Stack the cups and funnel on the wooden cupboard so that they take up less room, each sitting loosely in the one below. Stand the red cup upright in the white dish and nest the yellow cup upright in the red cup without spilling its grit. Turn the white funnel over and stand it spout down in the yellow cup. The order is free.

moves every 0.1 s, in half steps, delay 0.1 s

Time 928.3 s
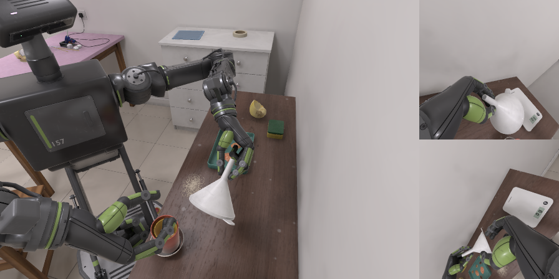C540 R476586308564521574542571443035t515522624i523572625m506572625r490540566l479539559e360581296 L505606345460561432409485540006t515464624i524438626m506447624r490457556l478459551e508590463

L486476486486472524500
L486476486486474524500
L486474486486472524500e514508473
L484474487486472521500
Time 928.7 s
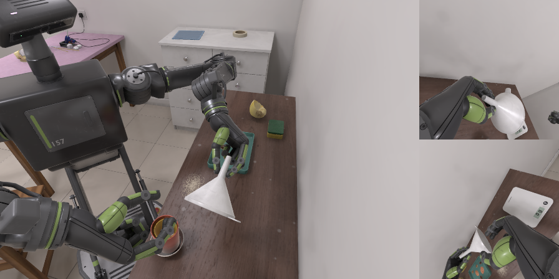C540 R476586308564521574542571443035t515522624i523572625m506572625r490540566l479539559e360580296 L502600341467545417407470521006t515464624i523439626m506447625r490457556l478459551e511593457

L484474487486474521500
L486478489486476521500
L490480490490480516500
L492486494493488511500
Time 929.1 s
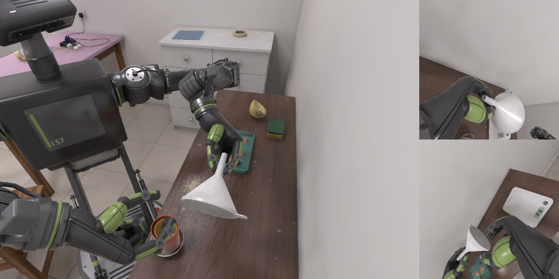C540 R476587308564521574542571443035t515522624i523572625m506572625r490540566l479539559e360580296 L501595338477533408410458508006t515464624i523439626m506447625r490457556l478459551e513595451

L493492498497494505500
R497496503
hold
L497498500500500500500
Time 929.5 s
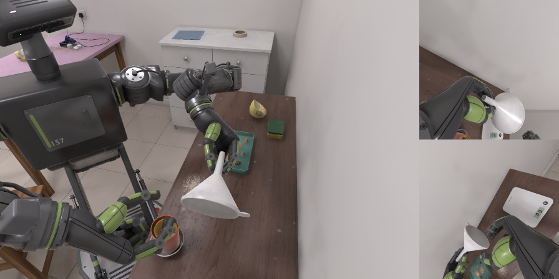C540 R476586308564521574542571443035t515522624i523572625m506572625r490540566l479539559e360580296 L500593338481529406412453503006t515464624i523439626m506447625r490457556l478459551e514596447

R500498503
R514504514506498498500
R531510529510498497500
R537510537507498497500
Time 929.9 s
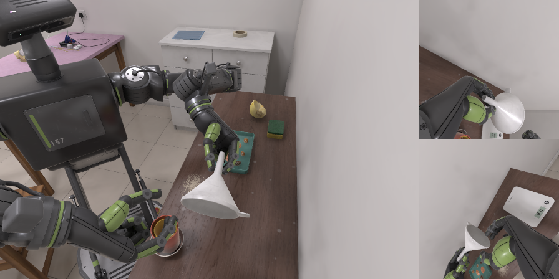C540 R478587310564520574543571444035t515522624i523572625m506572625r490540566l479539559e362581297 L500594337481529406412453503006t515464624i523439626m506447625r490457556l478459551e514597447

R535508536506498498500
R526506533
R520504528 L496496501
R508500516
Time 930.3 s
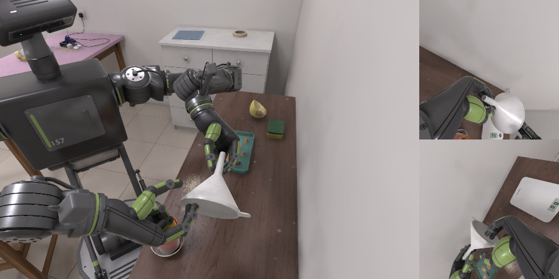C540 R486589318563515576545573449035t515522624i523572625m506572625r490540566l479539559e370583299 L500594337481529406412453503006t515464624i523439626m506447625r490457556l478459551e514597447

hold
hold
Rt500504500i500496500m500496500
hold
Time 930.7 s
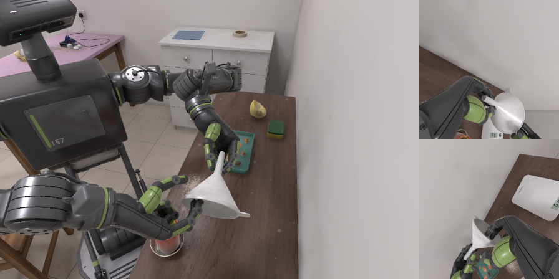C540 R487589319563515576545573449033t515523624i523571625m506571625r490540566l479539559e370582299 L500593337481529406412453503006t515464624i523439626m506447625r490457556l478459551e514597447

Rt500504500i500496500m500496500
Rt500504500i500496500m500496500 Lt504486495
Ri500496500m500496500
Rt500503500i500496500m500496500
